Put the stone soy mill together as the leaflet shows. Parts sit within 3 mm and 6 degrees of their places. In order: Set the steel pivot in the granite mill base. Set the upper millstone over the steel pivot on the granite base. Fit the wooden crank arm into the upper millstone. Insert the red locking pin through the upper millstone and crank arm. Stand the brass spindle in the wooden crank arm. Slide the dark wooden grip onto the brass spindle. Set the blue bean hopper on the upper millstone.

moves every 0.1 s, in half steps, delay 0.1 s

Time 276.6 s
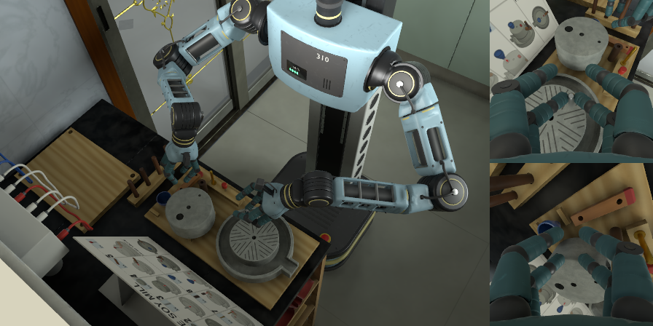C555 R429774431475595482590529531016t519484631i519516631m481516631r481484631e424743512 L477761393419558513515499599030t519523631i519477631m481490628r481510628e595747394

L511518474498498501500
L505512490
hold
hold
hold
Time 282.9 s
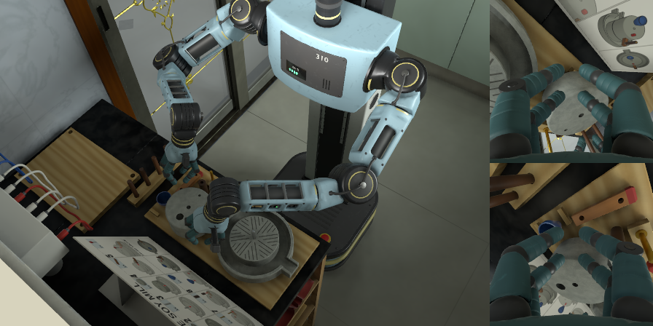C555 R429774431475595482591529530016t519484631i519516631m481516631r481484631e424744512 L447773384463593502408464483015t519516631i519484631m481485631r481516631e541737398

hold
L499498502499492498500
L502498501
hold
hold
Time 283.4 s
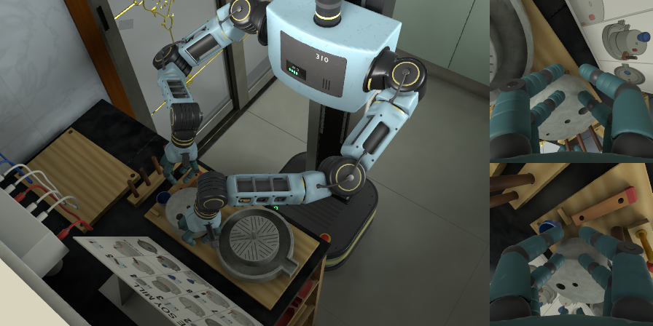C555 R429774431475595482591529530016t519484631i519516631m481516631r481484631e424744512 L445774384470595498410470468015t519516631i519484631m481485631r481516631e536735401

hold
hold
L504498499
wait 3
R504514501 L502514501500502500500
R504530499502498499500 L502530501
R504544499 L502546501502502499500
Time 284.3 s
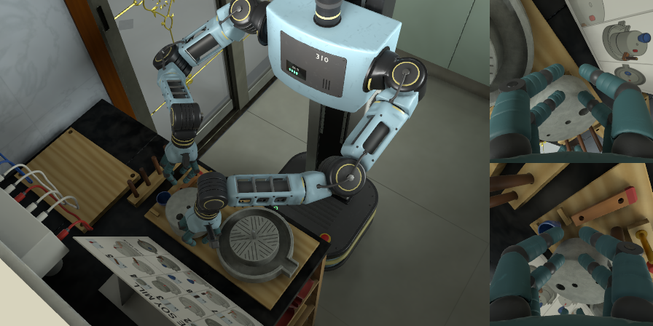C555 R429776431475595483591529531016t519484631i519516631m481516631r481484631e425744512 L445776384470595498410471469015t519516631i519484631m481485631r481516631e536735401

R503546497 L501548502
R503538497 L501540504
R505526496 L500526506
R507512494 L500512508
R506502492 L499502511
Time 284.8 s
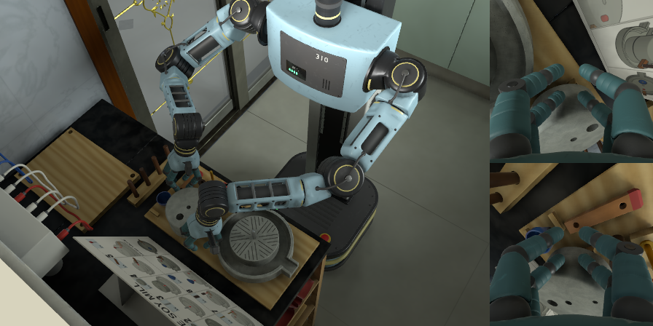C555 R429783430476596483590529532016t519484631i519516631m481516631r481484631e426746512 L444783385470595499409471469015t519516631i519484631m481485631r481516631e536737402

R507498488 L498498515
R508498485 L497498518
R509498483 L498498520
R509498481 L498498520
L496498520m500499500
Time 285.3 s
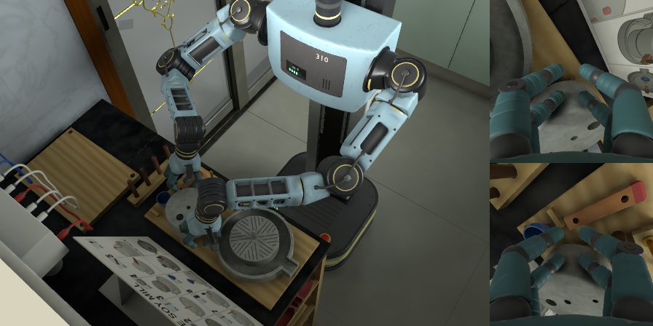C555 R430783428475596484591529531016t519484631i519516631m481516631r481484631e426746510 L444783386470595498409471469015t519516631i519484631m481485631r481517631e535738403

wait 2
R509498487496500499500 Lr500499499
hold
Lm500498500r500498499
R510496484496498499500r500501499 L494496523r500498500
R509494483496494499500 L493494525502506501500
R509488483m500500499 L494490527r500498500
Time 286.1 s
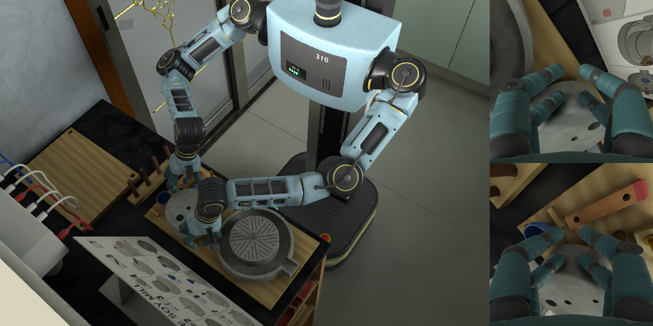C555 R430783428475596484590529532016t519484631i519516631m481516631r481484631e426746509 L444783386471596498409471469015t519516631i519484631m481485631r481517631e535738403

R509482483496494499500 L492482528
R512474484 L494476527
R512468484 L494468527
R514466485m500496499 L496466528
R514470485m500495499r500498500 Lm500502499
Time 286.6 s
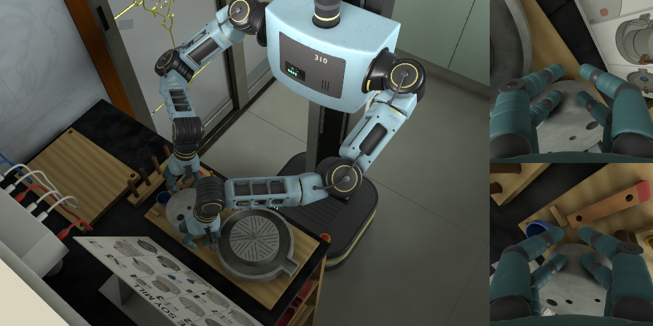C555 R429782427476596485589528535016t519484631i519516631m481520631r481486630e426745509 L444781386471596497409472470015t519516631i519484631m481481632r481514631e535737402

Rm500494499 Lm500504499r500502500
Rm500493499r500497501
Rm500492498 Lm500505499
Rm500492498 Lm500506499r500502500
Rm500492497r500497500 Lr500502500
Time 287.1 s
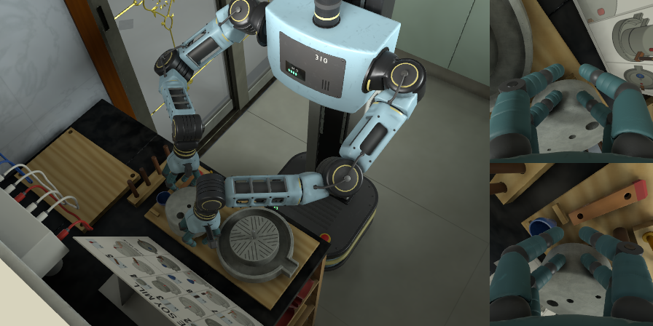C555 R429780428475596485589529534016t519484631i519516631m481519632r481485631e426745509 L444780386471596497409472470015t519516631i519484631m481481632r481515631e535736402

Rm500491497 Lm500506498r500502500
L494486527
R514474483495500497500m500491497 L494474527505500503500m500506498
R514456483494502495500e496482478 L494458527504496501500
R514430483496502493500m500491497e486460473 L495432526506496498500m500506497
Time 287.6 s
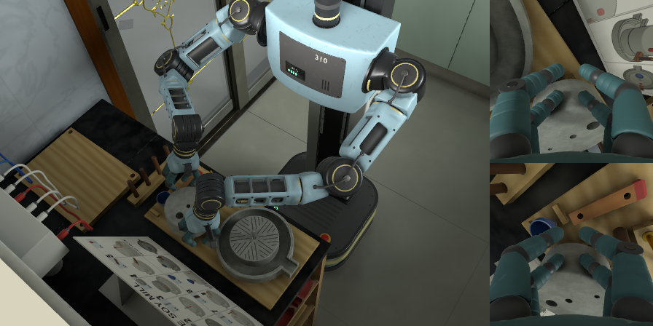C555 R429779427476596485590528533016t519484631i519516631m481517632r481482632e426745508 L444778386472596497409473468015t519516631i519484631m481483632r481517631e535736402

R516408483497500490500m500492496r500500499e478438469 L497412526507498496500
R522398477497498489500m500492496e476426463 L506400521508498493500m500506497r500500499
R529400470498492486500m500492496r500502499e480420460 L520400517510496493500
R529418464497482489500e487430462 L532418517509484495500m500506497
R526438461496470493500r500503499e493446469 L542440521508472500500m500506498
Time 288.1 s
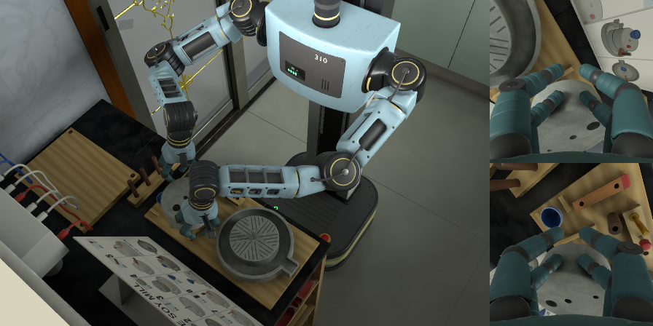C555 R431763426483598488591521536016t519484631i519516631m481516631r481481631e421731503 L447763385478598498410479462015t519516631i519484631m481483631r481518631e533728400

R523456458493460496500r500504499e500468473 L549458525505464503500r500498499
R522466456493454498500 L552468526506458505500e533530486
R527472452493452498500r500505499 L554474526504456505500r500497499e537524483
R532476448493452498500 L556478525504456505500m500507498e540518480
R538480447493452496500 L556482525504456505500r500496499e544506474
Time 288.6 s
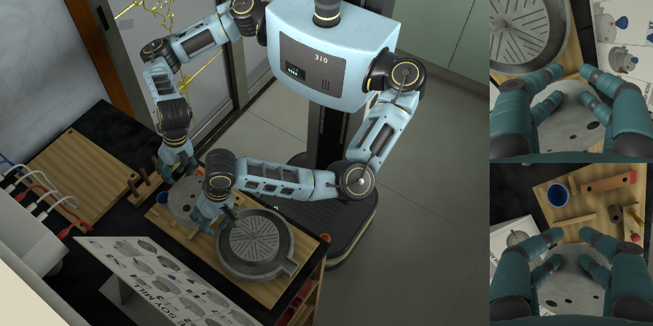C555 R432759419488598484577519561016t519484631i519516631m481516631r481482632e421727499 L459759385480598491424479438015t519516631i519484631m481483631r481518631e542733395

R544484445493452496500r500506498 L558484524506456505500e546500473
R548484444493452496500 L555486523506456505500m500508497e544492474
R550484443493452496500r500506498 L555486523504456505500r500495498e545490476
R554486442493452496500r500506498 L551486524504454505500e541484477
R555486441494452495500r500507498 L549486523504454505500m500509496e540484480
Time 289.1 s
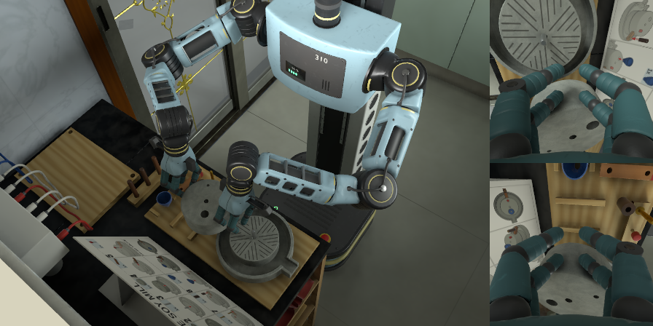C555 R437758410494598481554519582016t519484631i519516631m481517631r481482632e424726493 L473758385484598485447479418015t519516631i519484631m481482632r481518632e554732389

R557486441494452495500 L547486523504454507500r500495498e536480481
R560486442494450495500m500491497r500507497 L544484522502454508500e534474481
R564486443494450495500 L542486523502454508500m500510496r500494498e533474484
R566484442494450495500r500507497 L540484521502454506500e529470485
R569486444496452495500r500507497 L537484520502454508500m500511496e526472488
